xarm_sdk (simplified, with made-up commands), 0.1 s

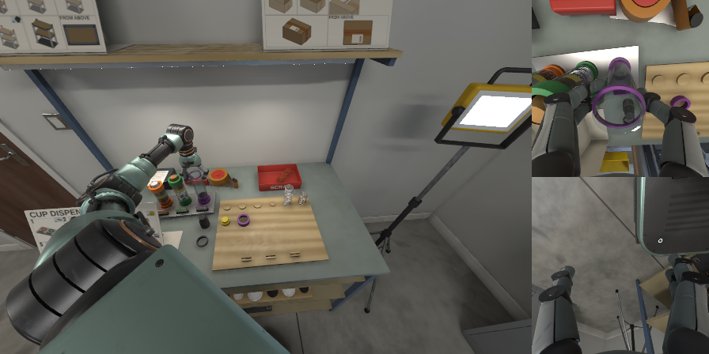R 74 -278 542, 14 -4 -99, 5 100 -4, 126, tips 0 -75 146, 12 74 147, -12 74 147. L 423 654 1025, 0 0 -100, 55 -83 0, 42, tips 0 30 145, 12 -29 146, -12 -30 146. Base. Head 35 43. Camera 120 49 1599, 59 42 -69, 57 -82 0
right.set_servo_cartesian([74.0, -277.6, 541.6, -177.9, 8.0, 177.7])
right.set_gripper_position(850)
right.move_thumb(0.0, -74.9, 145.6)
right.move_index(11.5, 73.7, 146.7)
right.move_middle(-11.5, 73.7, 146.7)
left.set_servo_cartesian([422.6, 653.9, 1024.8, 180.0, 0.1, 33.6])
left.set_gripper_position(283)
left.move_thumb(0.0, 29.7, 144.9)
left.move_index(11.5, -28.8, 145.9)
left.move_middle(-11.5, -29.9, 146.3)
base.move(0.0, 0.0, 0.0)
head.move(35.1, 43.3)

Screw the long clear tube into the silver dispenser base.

right.set_servo_cartesian([73.9, -277.6, 541.7, -177.9, 8.1, 177.7])
right.move_index(11.5, 73.6, 146.8)
left.set_servo_cartesian([421.9, 653.7, 1025.4, 179.9, 0.1, 3.6])
left.set_gripper_position(185)
left.move_thumb(0.0, 5.7, 136.9)
left.move_index(11.5, -11.3, 141.0)
left.move_middle(-11.5, -10.4, 141.3)
head.move(35.0, 43.3)
